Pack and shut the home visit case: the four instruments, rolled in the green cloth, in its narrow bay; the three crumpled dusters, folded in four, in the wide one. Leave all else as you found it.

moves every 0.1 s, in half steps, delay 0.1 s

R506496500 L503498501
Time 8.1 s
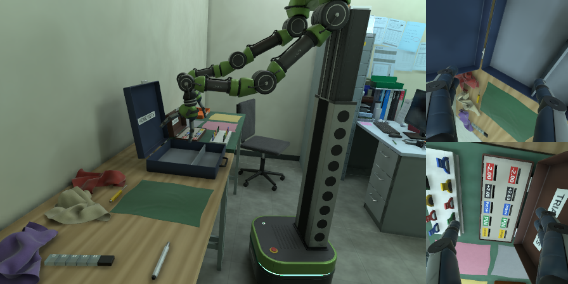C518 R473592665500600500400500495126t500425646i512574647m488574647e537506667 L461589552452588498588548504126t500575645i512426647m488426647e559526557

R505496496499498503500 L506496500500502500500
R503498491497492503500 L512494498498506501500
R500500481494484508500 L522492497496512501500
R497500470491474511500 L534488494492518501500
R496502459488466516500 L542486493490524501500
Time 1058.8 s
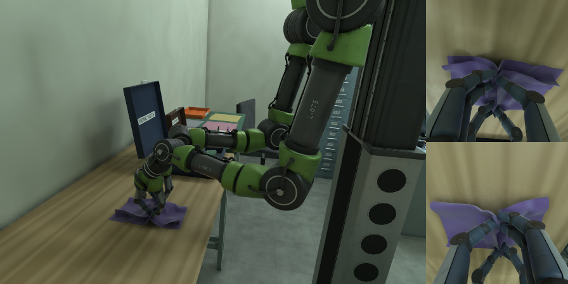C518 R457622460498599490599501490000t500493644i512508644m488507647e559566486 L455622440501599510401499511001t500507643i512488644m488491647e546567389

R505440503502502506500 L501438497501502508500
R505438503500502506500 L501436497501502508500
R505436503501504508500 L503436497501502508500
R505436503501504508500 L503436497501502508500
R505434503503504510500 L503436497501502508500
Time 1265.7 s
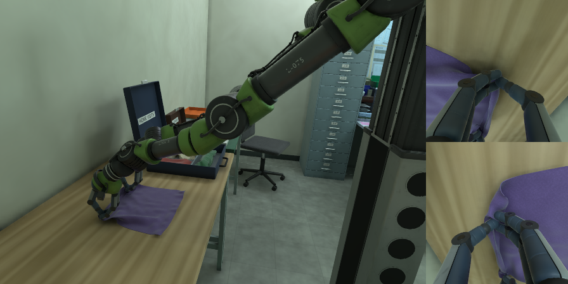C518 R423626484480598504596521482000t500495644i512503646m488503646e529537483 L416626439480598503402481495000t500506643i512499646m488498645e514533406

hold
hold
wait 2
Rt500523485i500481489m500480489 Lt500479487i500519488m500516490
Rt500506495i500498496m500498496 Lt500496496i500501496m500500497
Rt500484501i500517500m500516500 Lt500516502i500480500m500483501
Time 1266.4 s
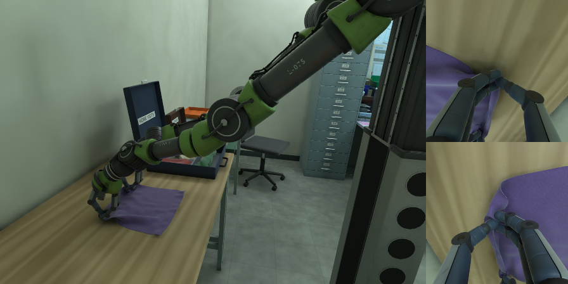C518 R423626484480598504596521482000t500494644i512504646m488503646e530537483 L417626438480598503402481495000t500506643i512499646m488498645e515535405

Rt500477501i500524500m500524500 Lt500523503i500474500m500476501
Rt500473503i500525501m500526501 Lt500527504i500473500m500473501
Rt500485501i500515501m500516501 Lt500515502i500484501m500484501
Rt500495500i500506500m500507500 Lt500505500i500494500m500493500
Rm500501500
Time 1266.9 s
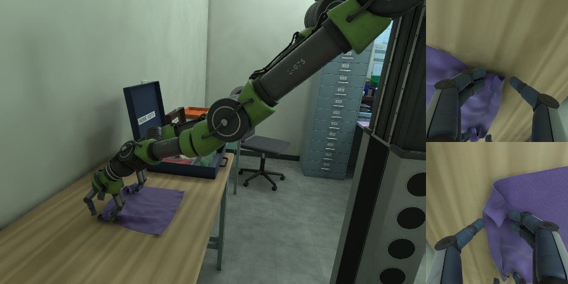C518 R423626484480598504596521482042t500470645i512528646m488528647e530538483 L417626438480598503402481495042t500530646i512471646m488472646e515535405

Rt500501500i500499500
Lt500495499i500503500m500503500
Lt500500501i500499500m500499500
Lt500497500i500503500m500503500
Lt500502500i500499500m500499500
Lt500501500
Li500499500
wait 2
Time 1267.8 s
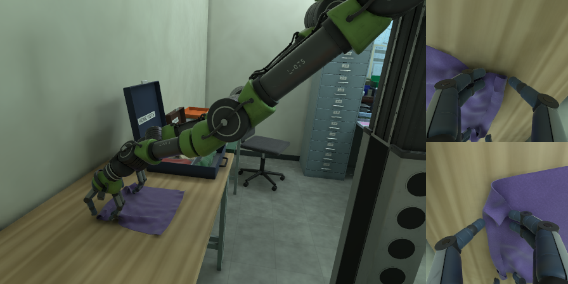C518 R423626484480598504596521482040t500471645i512528646m488529647e530538483 L417626438480598503402481495040t500529645i512472646m488472646e515535405

R502494499 L503492497
R503490501 L503490497500502500500
R501482502 L501482497499504498500
R501476504499502498500 L501476497499506498500
R502468506499502496500 L501468496497508497500
R504464507498504494500 L503464495497508497500
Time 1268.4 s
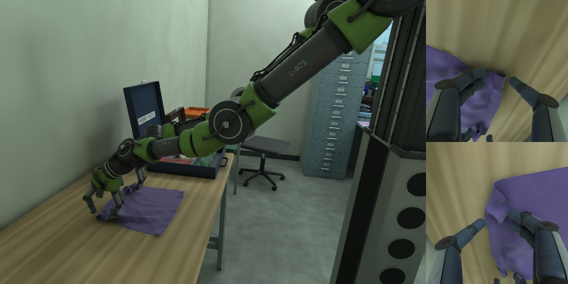C518 R423624485480598504596520481040t500471645i512528646m488529647e531538483 L416624438481598503402481497040t500529645i512472646m488472646e516536404

R511460507498502494500 L508460493498508494500
R519460509498502492500 L517460493498508492500
R533460512497502490500 L529460491499508490500
R543460516498504488500 L536458489499508490500
R549460516498504488500 L544460488498508488500
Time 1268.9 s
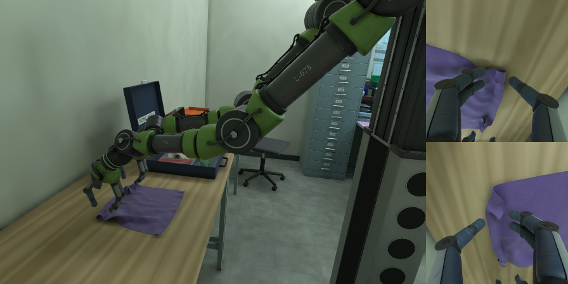C518 R426616487485599503597515479040t500471645i512528646m488529647e535542484 L419617437486599502401486503040t500529645i512472646m488472646e520540402

R551458515498504488500 L546460487496508489500
R549462514497504490500 L544462488496508489500
R542468514499502490500 L538466488497506490500
R533476511498502492500 L531476490498504492500
R523482507 L521482493
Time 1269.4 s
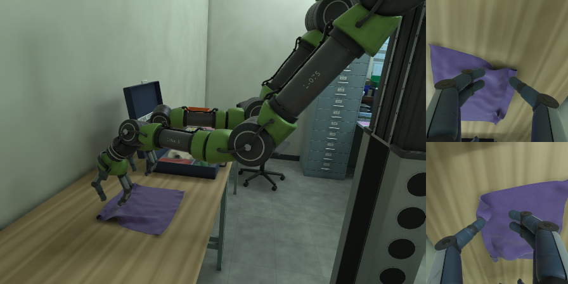C518 R435609490493600502597508477040t500471645i512528646m488529647e543547486 L427609434493600501401493508040t500529645i512472646m488472646e528546398

L513490496499502496500
R507494502
R504496501501500497500
hold
R502498499
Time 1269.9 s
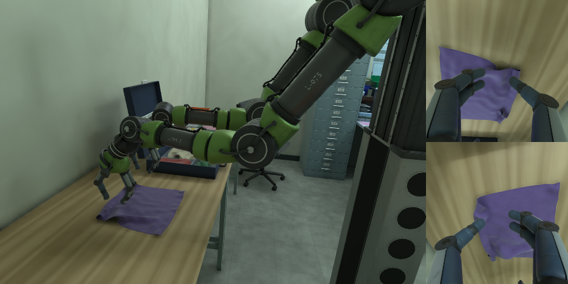C518 R437608491495600501597505476040t500471645i512528646m488529647e544548486 L429608434495600501401495509040t500529645i512472646m488472646e529547397

R502498499500500500500
hold
R502498499
L501500502
hold
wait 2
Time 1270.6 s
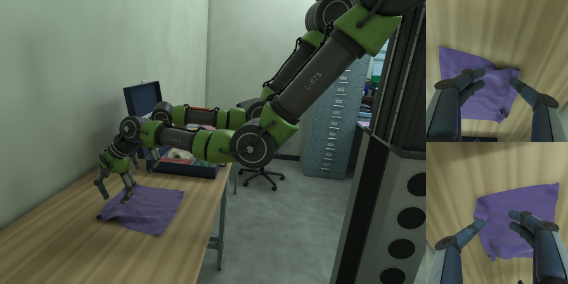C518 R437608491495600501597505476040t500471645i512528646m488529647e544548486 L429608434496600501401496509040t500529645i512472646m488472646e529547398

hold
R510500499t500501500m500499500 L508500498t500499500
R518502498t500509498i500494499m500493499 L518502496t500491498i500506499m500506499
R537508497499500498500t500503500i500497500m500497500 L536508493501500497500t500497500i500503500m500503500
R551510496499500496500t500508498i500494499m500494499 L551510490501498496500t500492498i500506499m500506499
R568514495498500494500t500516494i500486496m500486496 L567516485500498494500t500483494i500514496m500513496
R580518495500500494500t500503500i500498500m500497500 L577518484498498494500t500497500i500502500m500502500
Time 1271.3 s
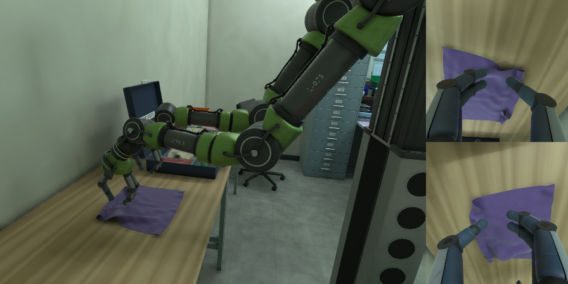C518 R442609490496600501597504476031t500476645i512524646m488525646e548550486 L433609433497600501400496509031t500524645i512475646m488475646e532549396

R587520496500500494500t500495502i500503501m500503501 L582520482498498494500t500505502i500498501m500498501
R589522495500500494500 L585520484498500494500t500511504i500493503
R585524496498500494500m500505501 L581522485500500494500m500496502
R580526495498500494500 L577526486500500494500m500498501
R570530497498500494500 L565530488500498494500
